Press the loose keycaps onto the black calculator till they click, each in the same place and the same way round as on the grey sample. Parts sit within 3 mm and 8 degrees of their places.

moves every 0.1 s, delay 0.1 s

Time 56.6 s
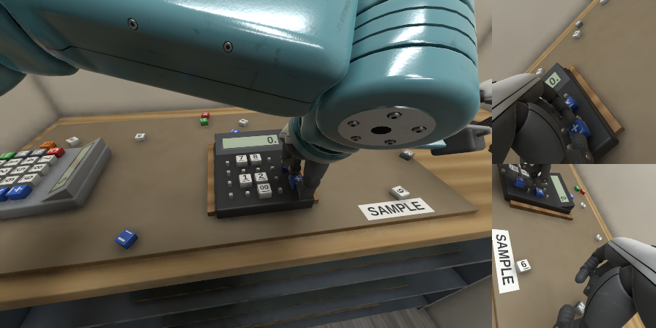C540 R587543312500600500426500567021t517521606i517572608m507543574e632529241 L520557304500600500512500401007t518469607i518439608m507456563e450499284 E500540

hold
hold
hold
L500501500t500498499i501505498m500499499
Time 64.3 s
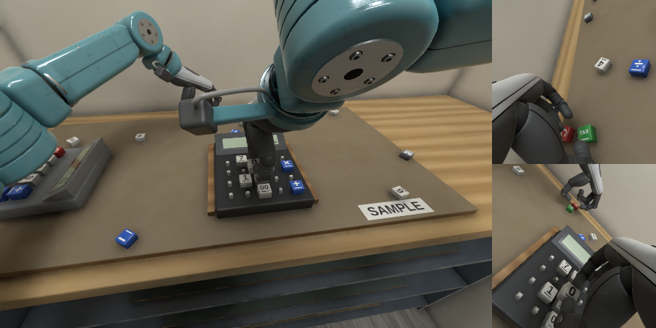C540 R503550304500600501484499599007t518530607i518561608m507544563e580493277 L470561374500600500426500433021t517478607i517428608m506456574e427527294 E500540

R495504490499502500500
hold
hold
hold
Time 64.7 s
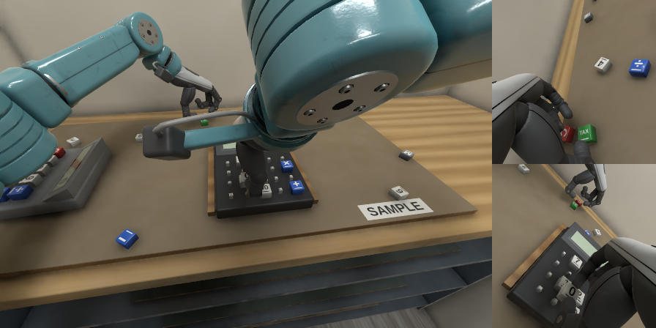C540 R501551302500600500486500599007t518530607i518561608m507544563e578494278 L470561374500600500426500433021t517478607i517428608m506456574e427528294 E500540

R500507500500497501500
R500514500500494501500
R500514500500495500500
R500510500
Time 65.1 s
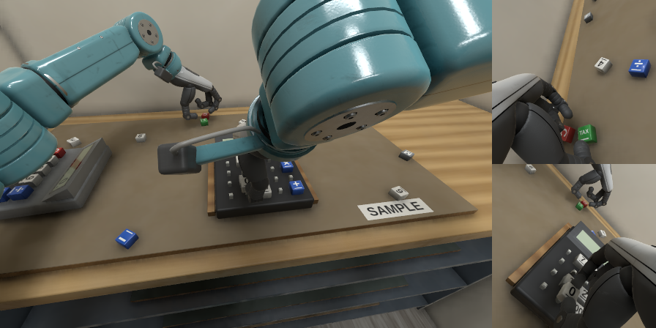C540 R501556302500600500480500598007t518531607i518561608m507544563e579496280 L470561374500600500426500433021t517478607i517428608m506456574e427528294 E500540

R500507500
R500506500
hold
hold
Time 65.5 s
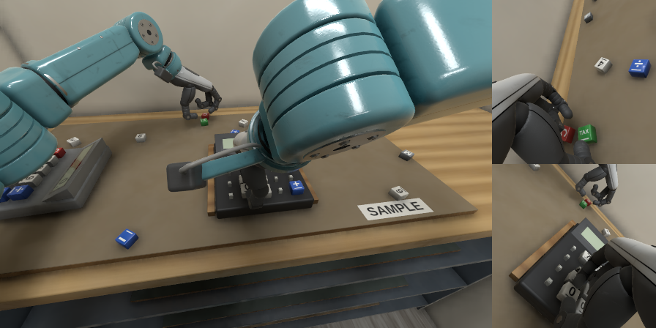C540 R501558302500600500480500598007t518530607i518561608m507544563e579497281 L470561374500600500426500433021t517478607i517428608m506456574e427528294 E500540

hold
R500503500t499501499i500497499
R500504500t499500500i500499500
Rt500499500i500501500
Rt500498500i500502500
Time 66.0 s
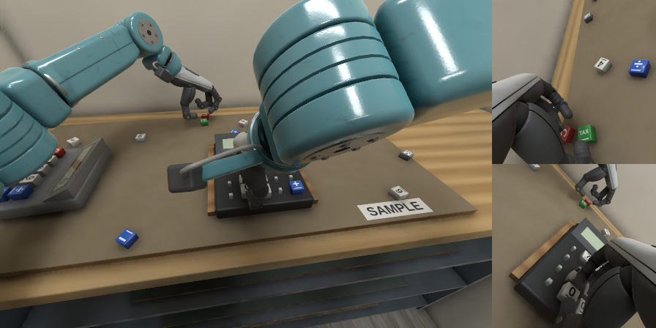C540 R501558302500600501480499598008t518530607i518561608m507544563e579497281 L470561374500600500426500433021t517478607i517428608m506456574e427528295 E500540

Rt500497500i499503501
R500502499t500497500i499504501
R500498498498500499500t500497500i499505501
R500494496497500499500t500499500i499506502
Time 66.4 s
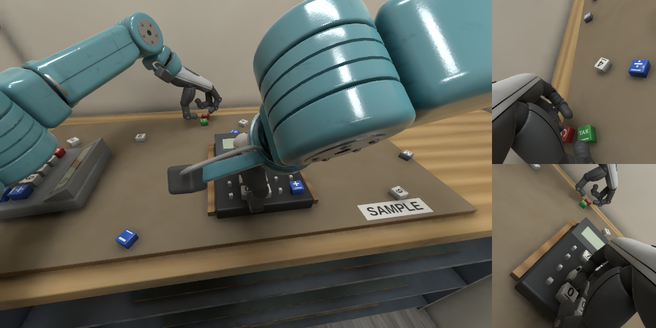C540 R501558301500600500480500598013t518526607i518564607m507544563e579497281 L470561374500600500426500433021t517478607i517428608m506456574e427528294 E500540

R501493492495500499500t500501500i499504501m500500501
R502497489493500499500i500501500m500499505
R502507492494500499500t499501499m500500506
R501514497m500500506
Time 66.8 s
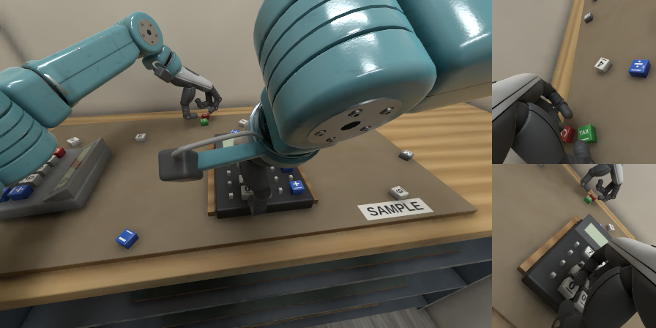C540 R502557298501600492480508598014t518527607i517567608m507544567e580497281 L470561374500600500426500433021t517478607i517428608m506456574e427527294 E500540

R500512499i500499500m500500506
hold
hold
Ri500500503 L500509500
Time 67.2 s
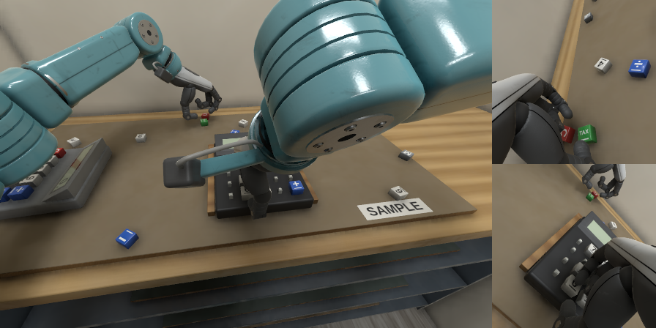C540 R502558298500600493480507598013t517527606i518566605m507544573e580498281 L470561374500600500426500433021t517478607i517428608m506456574e427528295 E500540

Ri499500504 L500515500
L499513501
Ri499501504 L499507501
Ri499501504 L499503500500501500500
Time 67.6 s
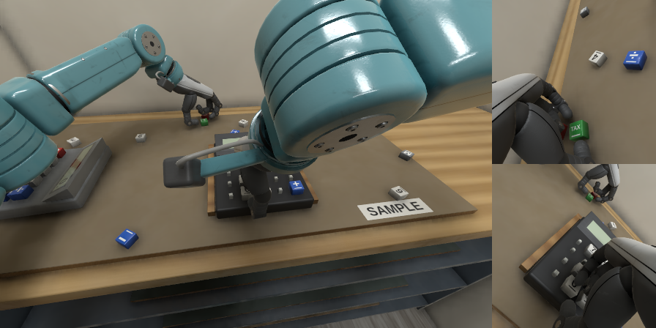C540 R502558298500600493481507598013t517527606i518566606m507544573e580498281 L470566374500600500426500433021t517478607i517428608m506456574e426530295 E500540

Ri499501504 L500501500
Ri499501505
hold
hold
R501500498t499495500i498509504e499497498 Lt500496500i500505500
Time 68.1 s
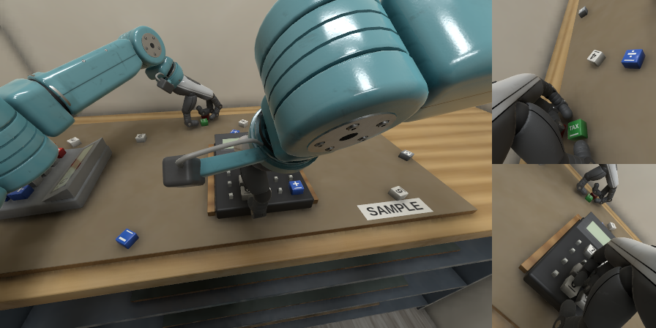C540 R502558298500600493481507598013t517527606i517566607m507544573e580498281 L470566374500600500425500434021t517478607i517428608m506456574e426530295 E500540

R502490498498499498500i498510504e501492494
R507483500499498499500i498510502m499500501 Li500505500
R514479502500497500500i500503499 Lt500498500i501505500
R528475505501494500500i501498497m500500501 L500500500t500498500i500505500
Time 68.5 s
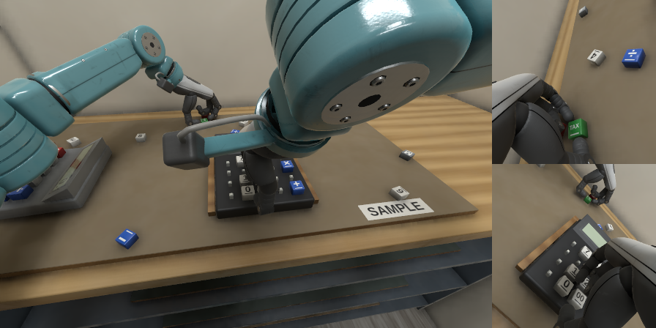C540 R505551298501600492478508597023t516522606i516576611m506544574e583496278 L470566374500600500425500434014t517474607i517434608m506456574e426530295 E500540

R541474507501491500500i501496497 Lt500498500i500505500
R550481509501489500500 Lt501497500i501505500
R554492509501489500500 Lt501496500i501505500
R555498510501488500500e551528472 Lt500500499i500501499
